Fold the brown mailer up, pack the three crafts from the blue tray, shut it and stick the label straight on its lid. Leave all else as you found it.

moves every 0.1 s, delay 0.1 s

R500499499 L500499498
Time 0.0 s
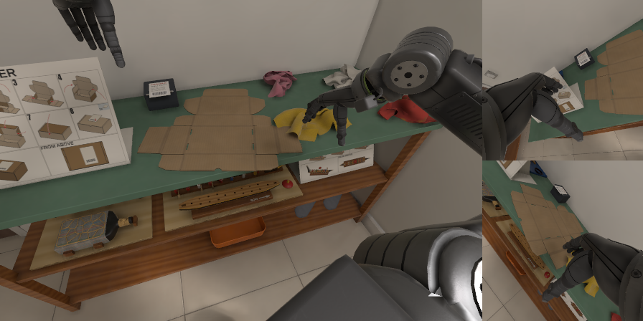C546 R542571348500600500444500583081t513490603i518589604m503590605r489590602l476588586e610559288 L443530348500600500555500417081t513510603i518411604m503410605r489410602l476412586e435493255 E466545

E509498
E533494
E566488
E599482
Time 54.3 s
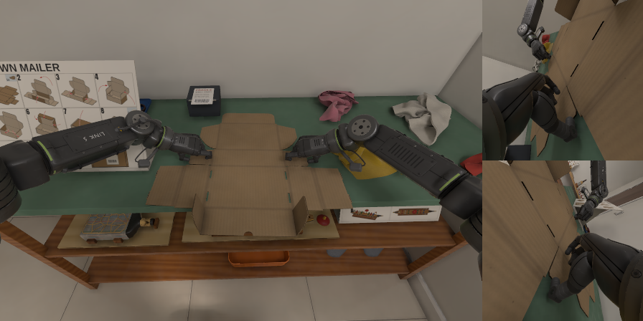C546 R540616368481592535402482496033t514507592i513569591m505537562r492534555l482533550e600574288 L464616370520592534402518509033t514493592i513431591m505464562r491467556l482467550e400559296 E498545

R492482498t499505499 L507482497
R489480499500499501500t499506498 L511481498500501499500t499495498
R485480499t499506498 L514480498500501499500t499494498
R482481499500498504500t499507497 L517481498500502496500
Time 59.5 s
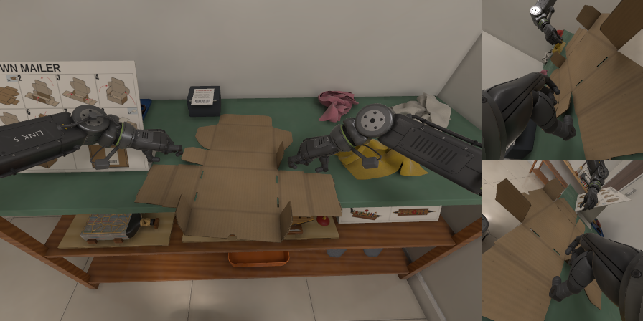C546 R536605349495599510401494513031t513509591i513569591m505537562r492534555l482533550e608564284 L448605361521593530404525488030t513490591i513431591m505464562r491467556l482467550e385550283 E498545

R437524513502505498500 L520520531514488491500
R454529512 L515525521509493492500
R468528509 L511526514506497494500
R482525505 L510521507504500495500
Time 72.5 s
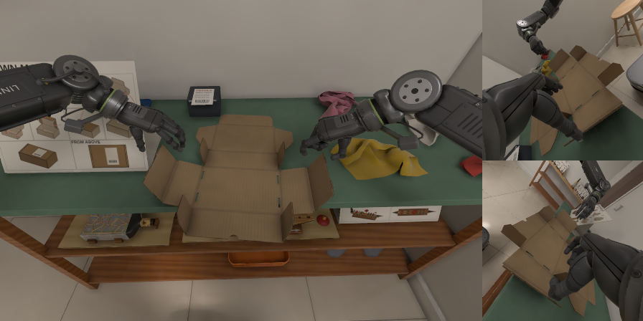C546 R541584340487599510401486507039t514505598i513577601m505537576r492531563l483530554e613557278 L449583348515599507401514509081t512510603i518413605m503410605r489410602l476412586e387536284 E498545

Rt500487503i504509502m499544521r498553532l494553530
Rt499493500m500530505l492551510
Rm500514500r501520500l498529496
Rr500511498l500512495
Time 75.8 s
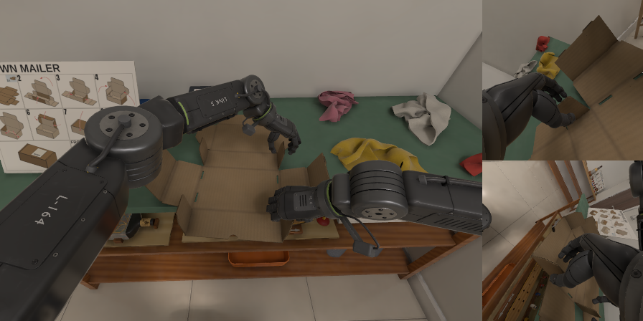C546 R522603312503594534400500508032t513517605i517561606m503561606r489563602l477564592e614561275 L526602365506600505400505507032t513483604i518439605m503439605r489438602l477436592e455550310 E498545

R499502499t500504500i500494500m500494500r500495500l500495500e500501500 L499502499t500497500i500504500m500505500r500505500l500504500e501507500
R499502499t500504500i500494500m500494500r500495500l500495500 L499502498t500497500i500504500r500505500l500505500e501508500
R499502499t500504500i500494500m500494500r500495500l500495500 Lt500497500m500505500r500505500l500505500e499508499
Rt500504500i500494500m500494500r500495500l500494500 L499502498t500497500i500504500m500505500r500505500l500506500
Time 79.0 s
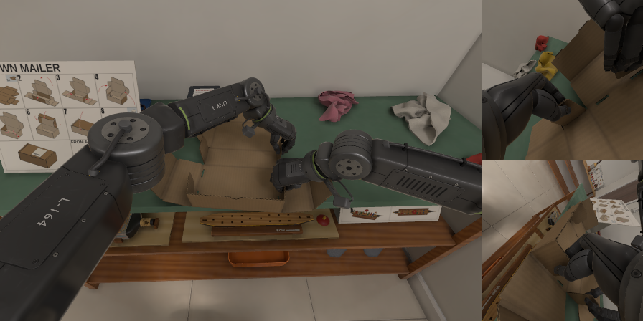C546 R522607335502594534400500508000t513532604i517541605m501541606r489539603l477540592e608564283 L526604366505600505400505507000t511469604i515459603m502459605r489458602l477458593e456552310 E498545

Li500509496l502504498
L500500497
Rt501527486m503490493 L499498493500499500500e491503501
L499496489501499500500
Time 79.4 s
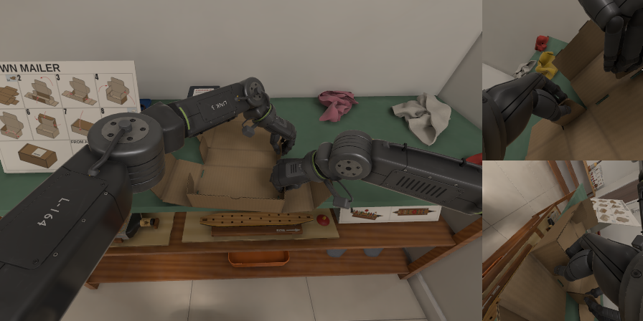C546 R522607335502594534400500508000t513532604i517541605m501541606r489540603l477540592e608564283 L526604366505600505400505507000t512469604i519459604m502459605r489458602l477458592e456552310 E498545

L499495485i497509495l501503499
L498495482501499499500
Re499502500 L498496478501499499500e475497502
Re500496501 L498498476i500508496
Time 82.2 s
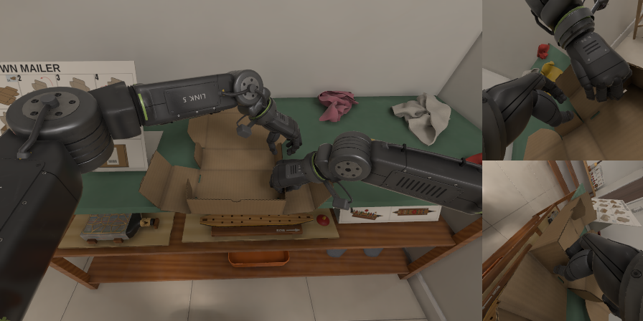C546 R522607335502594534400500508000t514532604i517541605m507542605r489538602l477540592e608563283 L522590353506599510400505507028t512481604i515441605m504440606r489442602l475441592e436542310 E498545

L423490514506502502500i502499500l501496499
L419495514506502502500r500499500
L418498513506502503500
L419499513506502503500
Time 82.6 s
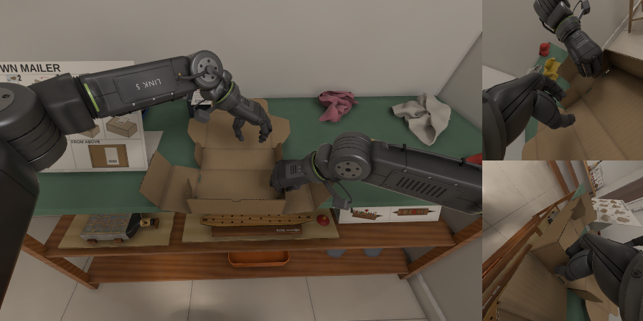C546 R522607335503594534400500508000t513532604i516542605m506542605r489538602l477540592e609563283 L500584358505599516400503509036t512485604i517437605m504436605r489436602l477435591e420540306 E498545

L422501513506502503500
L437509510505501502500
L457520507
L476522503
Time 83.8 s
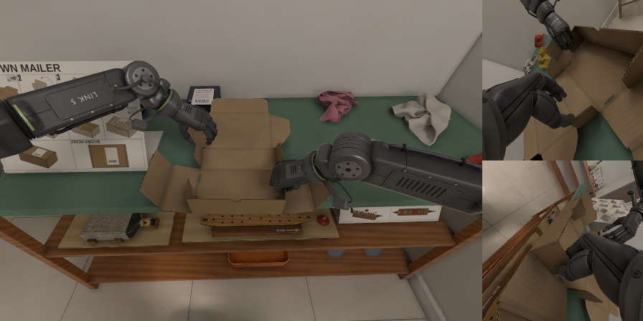C546 R522607335503594534400500508000t513532604i516542605m504542605r489538602l477540592e609563283 L469591363501597524400499508032t512483604i517438605m504439605r489439602l477438592e401545298 E498545

R499502499500498500500t498519492i501488495m500492495 L498523502500498500500t500497500i500504500m500505500r500505500l500505500
Rt498519492r502496498 L500522503t500497500i500504500m500505500r500505500l500505500
Rt498518492 L500517502i500504500m500505500r500505500l500505500
R500501499500499500500t498518493i501490496m502496498 L500512500t500497500i501504500m500505500r500505500l500505500
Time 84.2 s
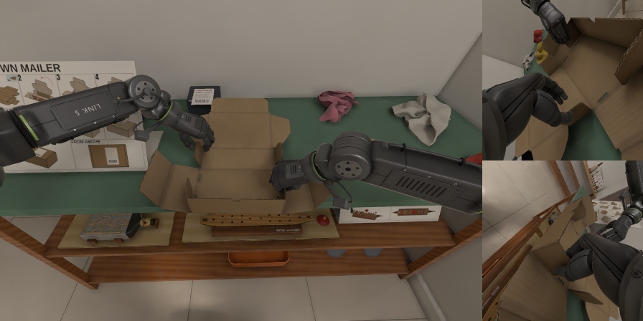C546 R522607335502594534400500506000t512531604i516541605m502541605r489539603l477540592e609563283 L468598363500597524400499505022t512479604i517443605m504445605r489445602l477444592e401547297 E498545

Ri501491496 L500507499t500497500i501504500m500505500r500505500l500505500
R499501499500498500500r501496498 L500505499t500497500i500504500m500505500r500505500l500505500
Rt497518493i500493497 L500503499t500496500i500504500m500505500r500505500l500505500
R499502498500498500500i499494498m501495497 L500503499t500496500i500504500m500505500r500505500l500505500
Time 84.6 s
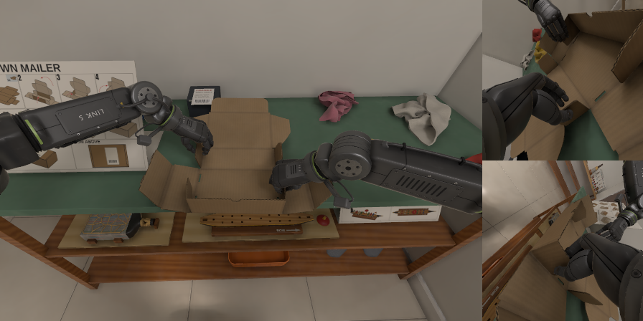C546 R522607335501594534400500504000t512531604i518541605m503541605r490539603l477540592e609563283 L468601363500597524400499505014t513476604i518448605m504451605r489451602l477451592e401549298 E498545

Lt500496500i500504500m500505500r500505500l500505500
L500501499t500496500i500504500m500505499r500505500
R500502498500499500500 L500501499t500496500i500505500
R500502498500498500500 Lt500496500i500505500m500502500
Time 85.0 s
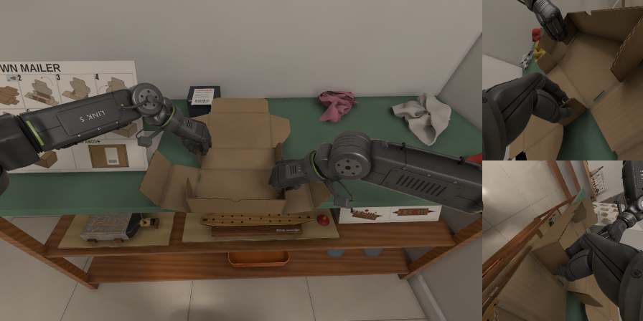C546 R522607335501594534400500503000t512531604i518542605m503542605r489540603l477540592e609563283 L468602363500597524400499505004t513472604i518453605m504457605r489457602l477456592e401549298 E498545

Rt499517493i499493497m501494497 L500500496t500501500i500505500
L500500492501500500500t501494498i500502499m500501499r500503500l500503500
R500502499 L499501487504500500500t502488496i499504497m500503498
R500502501 L500501483507500500500t502482493i499506496m500504497
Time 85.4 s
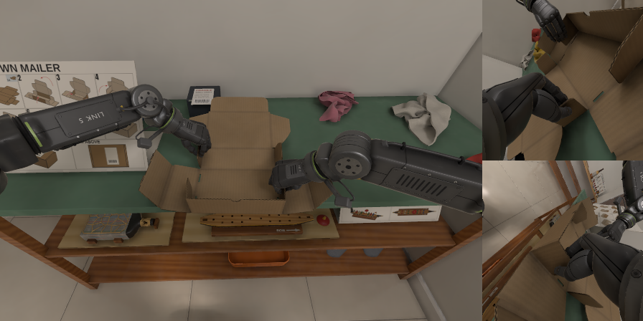C546 R522607335500594534400500502000t512531604i518542605m503542605r489540603l477540592e609563283 L468602362500597524400499505000t512471604i518457605m504458605r489459603l476458592e400549297 E498545

R501502503 L500502482512500500500t502484494r501504498
R501502505 L502503483516500500500i500507497m500505497r501505498l500501500
R502502508 L502506485519500500500
R503502510 L503508486521500499500
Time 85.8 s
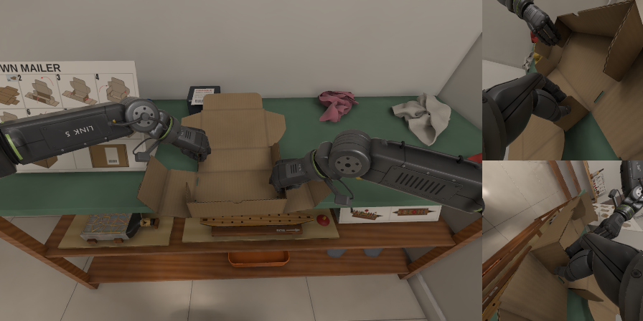C546 R522608336500594534400500501000t512531604i518542605m503542605r489540603l477540592e608563284 L468602358500593538400498504000t513468603i518457604m503458605r489459603l476459592e395548293 E498545

R503502511 L503512487521500499500m501505498l501501500
R503503511 L504515488521500499500e489503490
R503503509 L504518488520500499500
R502503508 L503521488519501499500i498509496r502505497
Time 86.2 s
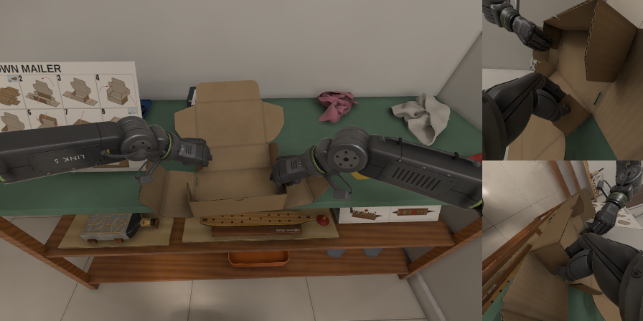C546 R523608340500594534400500501000t512531604i518542605m503542605r489540603l477540592e607564285 L469604355500581559400497503000t512467603i518456605m504458605r489459603l475459592e390548289 E498545

L502523489516501499500t503486495i498508497m500505498r501504498
L500523492513500499500
L498522496508499500500e495534490
L497520500504499500500e497525493
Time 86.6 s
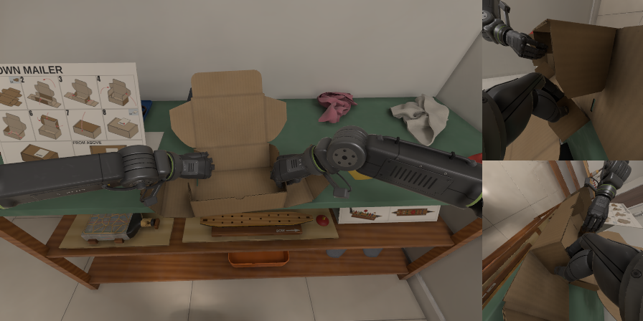C546 R524609341500594534400500501000t512531604i518542605m503542605r489540603l477540592e607564286 L471608352501568573400497504000t509467603i516453606m503457606r489459603l472457593e386556286 E498545

L497517503e500520496
R500501501 L499511502l500501499e500514497
Rt499516494i499491497m501494496r501495497 L499507502502500500500e499513496
L499505502504500500500l498500500e499515495
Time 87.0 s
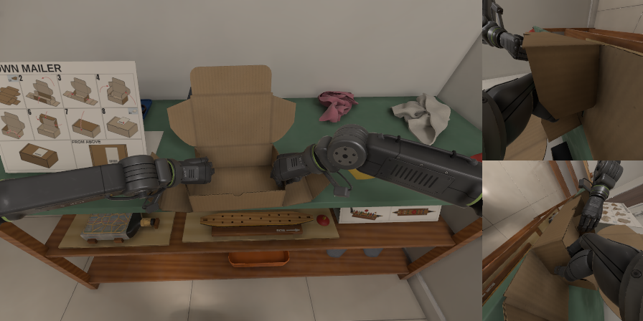C546 R524608341500594534400500501000t512532604i518543606m503542605r489540603l477540592e607564286 L470611352500566575400497503000t509467603i516454605m503458605r489461602l476460592e386562284 E498545

L499503503506500500500e499516494
L498502504507500500500r501502499l502501500
hold
L498502503503500500500
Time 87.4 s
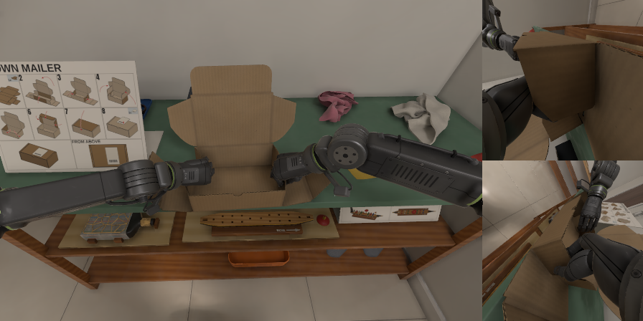C546 R524608341500594534400500501000t513531604i519542606m503541605r489539602l477540592e607564286 L470611352501561579400497503000t510467603i516454605m503458605r489460603l475459592e385567282 E498545

L499503502
hold
Lt503486495l501502499
hold
L499501502498499500500
L499499502495497499500e502501502
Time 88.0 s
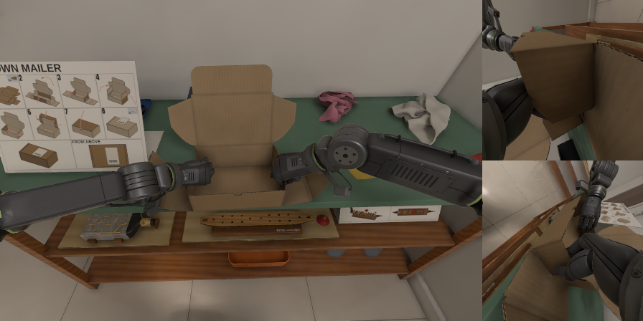C546 R524608341500594534400500501000t513531604i519542606m503541604r489539602l477540592e607564286 L470611352501560580400497503000t510467603i516455605m503458606r489460603l475459592e385568281 E498545

L499497502493495499500
L499496501491493499500
L499495502488494500500e504495507
Rt500517493m501495497 L498494504482496500500e507488512
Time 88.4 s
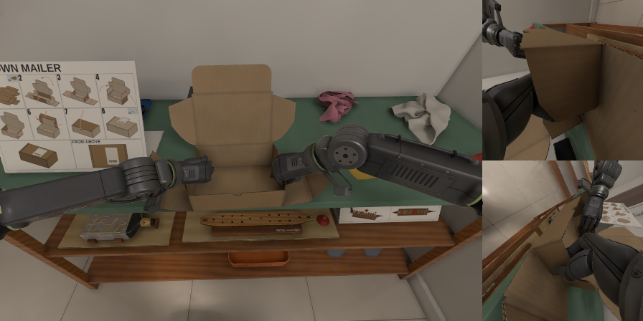C546 R524608341500594534400500501000t513531604i519542606m503541604r489539602l477540592e607564285 L470610352498565576400498499000t510468603i516455605m503458606r489460603l475459592e386567282 E498545

L497492507476498499500e509480516
L495491510472499498500e511477518
L493491512470500498500e514480519
Rt499516494i497490496m500494497 L491492513470500497500t503485494i501507497m501505497l501501500e516485519
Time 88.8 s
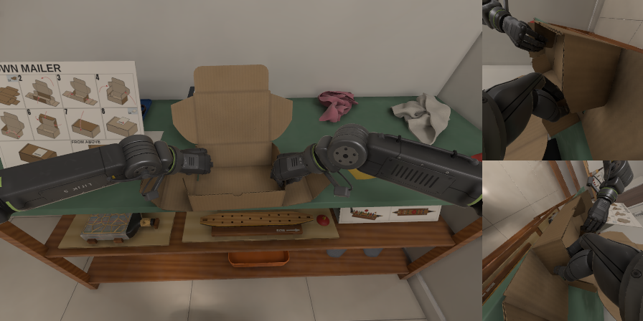C546 R524608341500594534400500502000t513532604i519542606m504541605r489539602l477540592e607564285 L469608354495580559400497496000t509468603i516456605m503458606r489460603l476459592e388562286 E498545

L491493514472500497500e518493518
L491496513477500497500e517497516
L493498511483500498500
Li499505498l500501499
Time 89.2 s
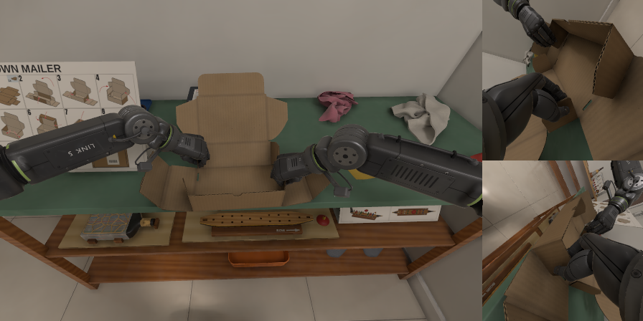C546 R524608341500594534400500501000t513531604i516542605m503541605r489539602l477540592e607564285 L467606357498595533400499497000t509468603i518457605m504458605r489459603l476459592e393559292 E498545

hold
hold
hold
hold
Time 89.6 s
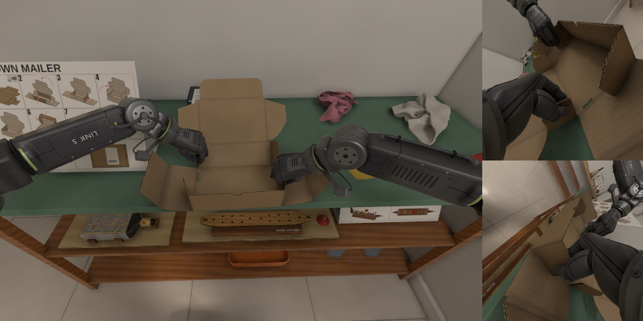C546 R524608341500594534400500501000t512531604i516542605m503541605r489539602l477540592e607564285 L466605358499597525400499497000t509468603i517457604m504458605r489459603l475459592e395558293 E498545

L498502500t502492497i500502499m500502499r501502499l500501500
Lt500501500i500501500m500501500r500501500l500501500
L498501500i500499500m500499500r500499500l500499500
L499501500t500501500i500498500m500498500r500498500
Rm501496497 Lt500501500i500497500m500497500r500497500l500496500
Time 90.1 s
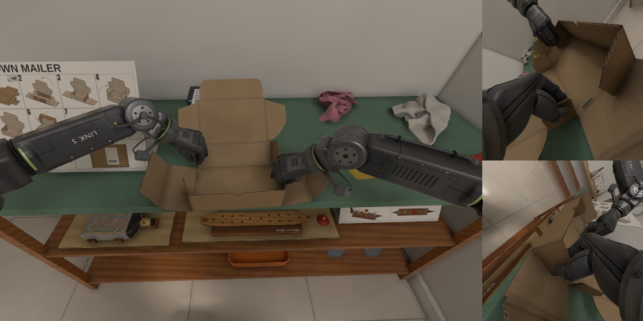C546 R524608341500594534400500501000t512531604i516542605m503541605r489539602l477540592e607564285 L466605358499597524400499497001t509470603i518457605m504457605r489458603l475459592e395558293 E498545

L500498500t500502500i500496500m500497500r500497500l500496500
L499494502t502509501i500490501m500488500r500489499l500488500
L499489505t503514501i500485501m500485500r500485500l500481500
L499486507t503511501m499486500r501487499l500486500
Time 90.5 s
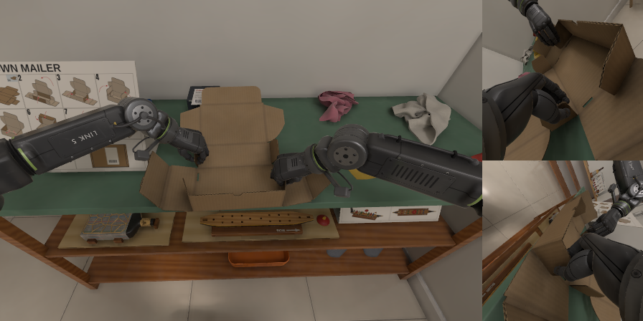C546 R524608341500594534400500501000t512531604i516542605m504541604r489539602l477540592e607563285 L466605358499597524400499497009t509473604i518451605m504452605r489453603l475453592e395558293 E498545

L499484508t502505500i500492500r500491500l502491500
L499486506500500500500t501501500r500494499l501495500
L499490504
Lr500498500
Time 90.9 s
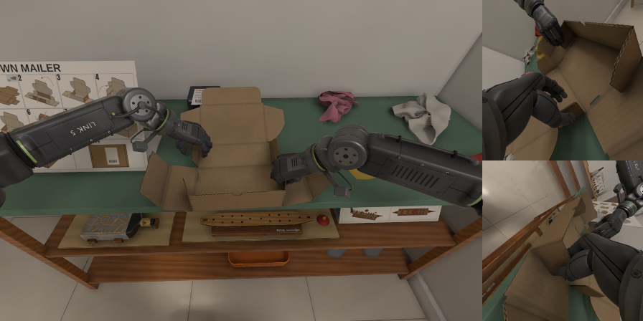C546 R524608341500594534400500501000t512531604i516542605m504541604r489539602l477540592e607563285 L465600361499597524400499497032t512483604i518439605m503439605r489439602l477437592e396556294 E498545

hold
hold
hold
R500501499501499499500t501523489i500487494m500494497 L499502501t500495500i500505500m500505500r500505500l500503500
Rt501525489i500486494m500493497 L498504502
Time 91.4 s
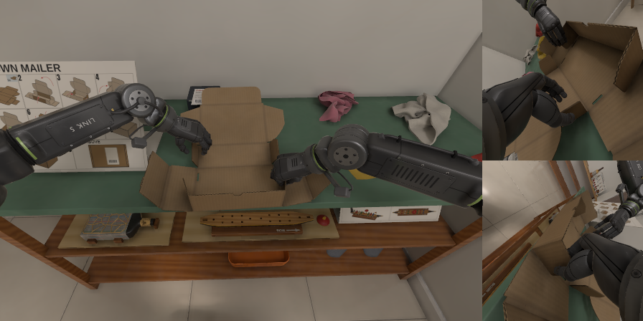C546 R524608341500594534400500501000t512531604i516542605m504541604r489539602l477540592e607563285 L465599361499597524400499497032t512483604i518438605m503438605r489437602l476435592e397556295 E498545

R500500499500498500500t501525488 L498505502t500495500i500505500m500505500r500505500l500504500
R500500499500498500500m502494497 L498505501t500496500i500505500m500505500r500505500l500504500
R500500499500498500500m502495498 L499504500t500496500i500505500m500505500r500505500l500504500
R500500499500498500500 Lt500496500i500505500m500505500r500505500l500505500
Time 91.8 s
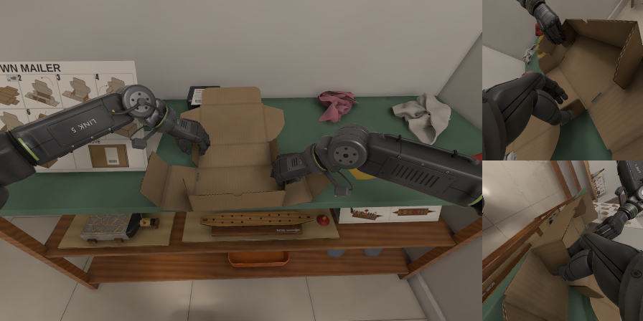C546 R524608341500594534400500500000t513532604i518542606m502541605r489539602l477540592e607563285 L465600362499597524400499497021t513478604i518444605m503444605r489443602l476440592e397556295 E498545

R500500499500498500500t501524489m501493496 L500502499t500496500i500505500m500506500r500506500l500506500
R500500499500498500500 Lt500496500i500505500m500505500r500506500l500506500
R500500498 L500501499t500496500i500506500m500506500r500506500l500507499
R500499498500498500500m499492495 L500501499t500496500i500506500m500506500r500506500l500507499
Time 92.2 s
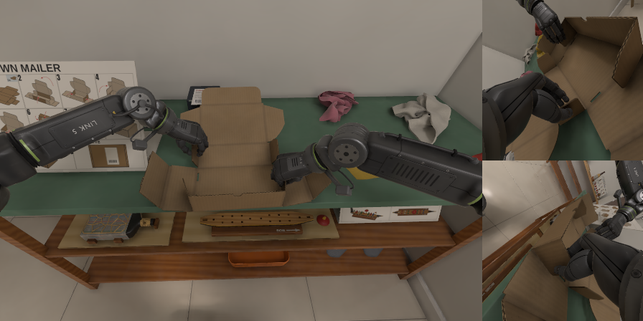C546 R524608340499594534400500498000t513532604i518542606m505541605r489538602l477540592e607563285 L465601362499597524400499497010t513473604i518450606m503451606r489450602l476446592e397557295 E498545

R500499498500498500500 Lt500495500i500506500m500506500r500506500l500506500
R500499499500498500500 Lt500495500l500505500
R500500499501498500500m502496498 L500500499t500499499m500501499r500504500l501505500
R500500499 Lt501489496i499506497m500503498r500505499l501506500
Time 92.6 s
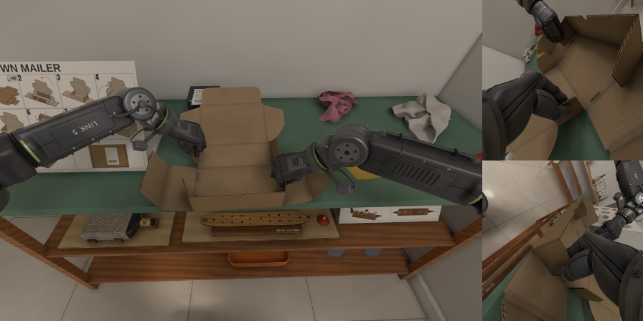C546 R524607340498594534400500496000t513532604i518542606m502540604r490538602l477540592e607563285 L464601362499597524400499497001t513470605i518456606m503457606r489457603l476454592e397557295 E498545

R501500500500499500500 L501500499500501500500t502480491i499511495m501506496
R502500500500500500500m500493496 L502499499500501499500t503473487i499513493m501507496r501505498
R503500502500501500500 L503499500500502498500
R503500502500502500500 L504499502500503498500t503475488i499513494r502505498
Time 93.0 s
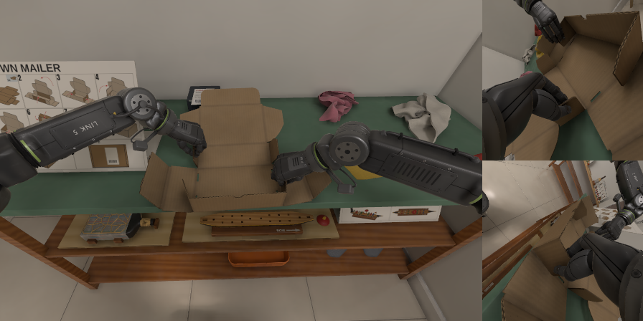C546 R524607340498594534400500494000t513532604i518542606m504541605r490538602l477540592e607563285 L465602362499597524400499498000t513468604i517458605m504458605r489459603l477459592e397557295 E498545

R503501503500503500500m502496497 L505499502500503498500
R503501502 L505499501500503498500i500514494r501505497
R503503502 L503501496501502497500
R502504501t500524488m501494497r501498499 L501503490502501497500
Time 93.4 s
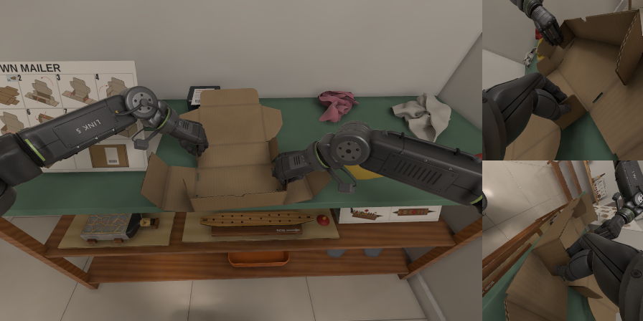C546 R525607341499594534400500497000t513532604i518542606m503541604r490538602l477540592e607563285 L466602363502597524400502501000t513467604i518457605m504458605r490459603l477460592e399558295 E498545

L499505486503501497500
L498507483503501497500
L498510482503501497500
L498512482503501497500t503477489i499515493l500502499
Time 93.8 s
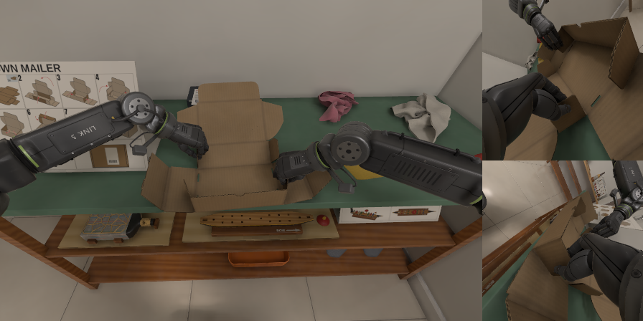C546 R525608342499594534400500497000t513532604i518543606m504541605r490538602l477540592e607563285 L467602360505596527400505503000t513467604i517457606m504458605r489460602l477460592e395559293 E498545

L499515483502500497500
L499516484502500497500
L499517487502500498500
L499517489
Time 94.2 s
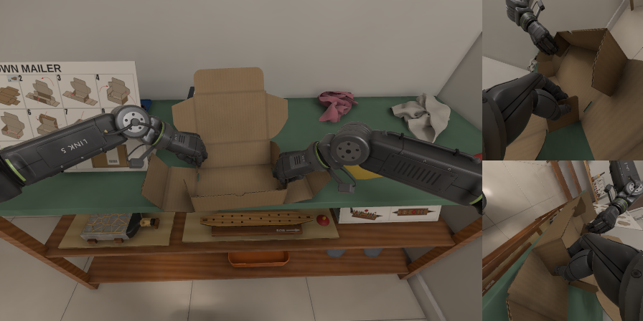C546 R525608342499594535400500497000t513532604i518543606m504541604r490538602l477540592e607564285 L466604355509595531400508503000t513467604i520457606m504458604r489460602l477460591e391561289 E498545

L499514493m500506498r501503499l502501500
L499510496500500500500
L499508499
Lt501478489i496516492r501504498
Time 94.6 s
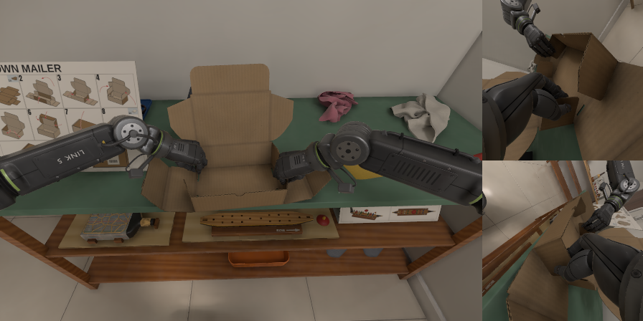C546 R525608342499594535400500497000t513532604i517543606m504541604r490538602l477540592e607564285 L466607352510594533400509504000t514467603i520456606m504458605r489460602l478460592e389562287 E498545

hold
hold
L499505501499500500500
Lt501479490i499518492m500507496l502502499
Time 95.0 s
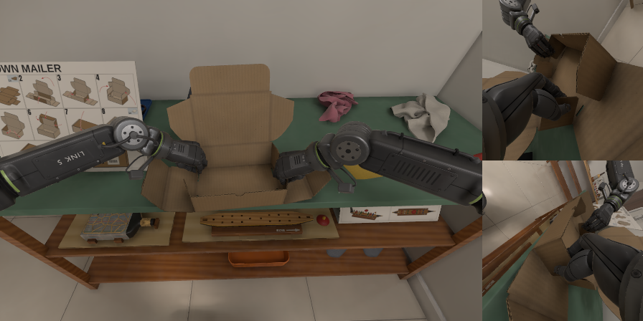C546 R525608342499594535400500497000t513532604i517543606m504541604r490538602l477540592e607564285 L466608352510594533400509504000t514466603i517456606m504458605r489460602l478460592e389563287 E498545

Rt500523490i499486494 L498505500t501481491i499517492
R499502500500498500500t499521491i499487494r500498499 L497506498501497500500t501483493i499516493m499506497
R499502501500496500500t499519492i499488495m500495498 L496506495504494500500t500484493
R498501501500494500500i501486494 L495508493510493501500t500484494i498514494r501503498
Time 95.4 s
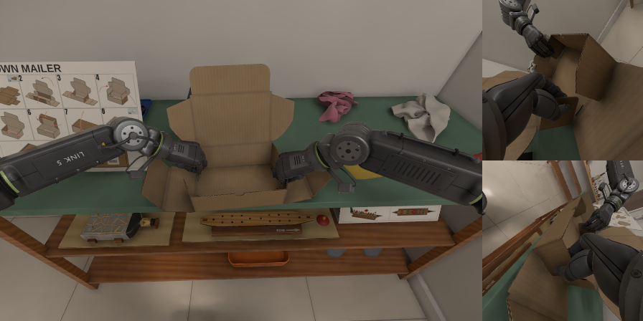C546 R525608342499594534400500496000t512532604i515543605m504541605r490539602l477540592e607564285 L466608352509594534400509503000t514466603i519456606m503458605r489460602l478460592e389563287 E498545

R498501502500494500500t500518493i502485493 L495509492515493501500t500484494i498513494m501504498
R498501501500495500500t500517493 L496510492519495502500i498511495
Ri501487494m500496497 L497510492521498501500m501503498r501503498
Rt499517493i499489495m500497498r500499499 L498509493522499501500i496508496
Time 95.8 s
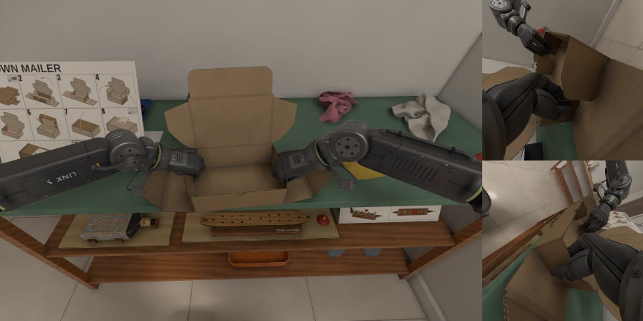C546 R525608343496594534400500490000t513532604i518543606m503541605r490538602l477540592e607564286 L465609350505587549400507498000t512469604i520459605m504458605r489458602l478458593e385562282 E498545

Ri500488495 L500508494521500502500t502483493
R499501500t499516494i502486494 L501506495519499503500
R498502499i499488495 L503505496517498504500t502484494i499508497
R498502498i498489496 L504504497513496504500
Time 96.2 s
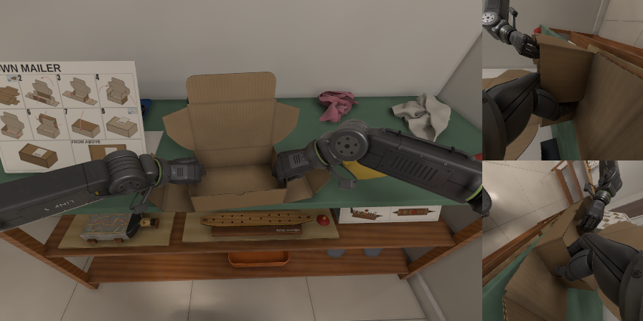C546 R525608343496594534401500490000t513532604i517543606m503541605r489539602l477540592e606564286 L465611349502574567400504499000t512468604i518458605m503457605r490457602l477458593e382566277 E498545

R498501498i500487495r501499500 L506503499508495504500e506522498
R497501499 L506503500505495504500e507520500
R497501498t500516494i499489496 L505504500503495503500e508519501
R497501498 L504504499502496503500t503484494i499510495r500502499e507517501
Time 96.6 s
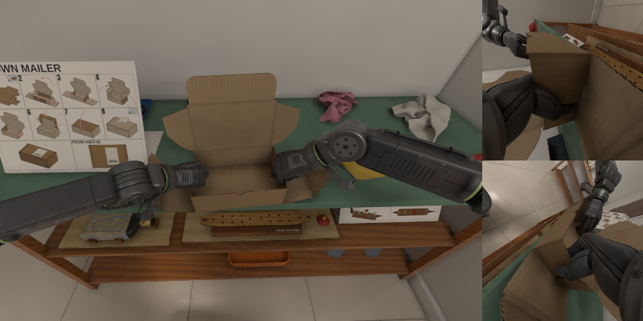C546 R524608343496594534401500490000t512531604i517542606m503541605r490540602l477540592e606564286 L467611349496568573400500495000t512468604i518457606m503457605r490458602l478459592e383572276 E498545

R497501498 L503505499e507516500
L502504500504499502500e504515497
Ri498492497 L501503501506499501500e503515495
L500502501508500501500
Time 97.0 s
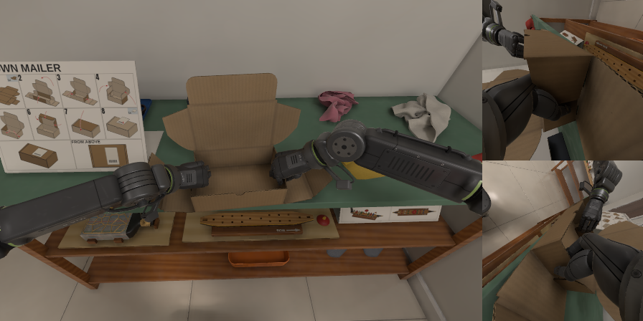C546 R523608342496594534401500490000t512531604i519542605m503541605r490540603l477540592e606564287 L468611349493567574400497492000t512468604i517457605m503458605r489459602l478460592e385576277 E498545

L500501501508500501500e502515493
hold
Li500510496m500503499l500502499
L499503500504499500500
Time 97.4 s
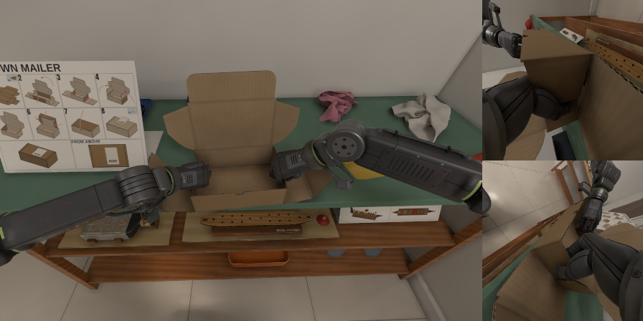C546 R523608342496594534401500490000t512531604i519542606m503541605r490540603l477540592e606564287 L468611349492563577400497492000t513468604i517457605m503458605r489459602l478460592e386579276 E498545

L499503500
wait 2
Rt501516494m501497499r500497498
Rt500508498i499496499m500499500r500499499 L499504500503500500500
R500499499t500499500i500501500m499500500r500501500 L499504500504500500500e501509494
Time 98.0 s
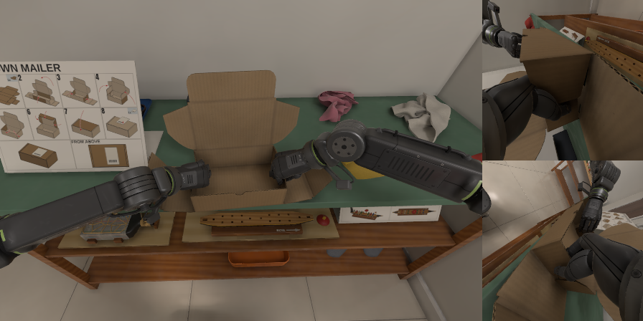C546 R523608342496594534401500490000t512531604i519542606m503541605r489540603l477540592e606564287 L468610349492562578400497492000t513468604i518457605m503458605r489459602l477460592e386579275 E498545

Rm500501500l500501500 L499504500505500500500e503513493
R499497500t500499500i500502501m500502500r500502500l500502500 L499504500506500500500e502514492
R499496500t500499500i500503501m500503500r500503500l500503500 Le502512493
R499492500t500498499i500505501m500504499r500504500l499504500
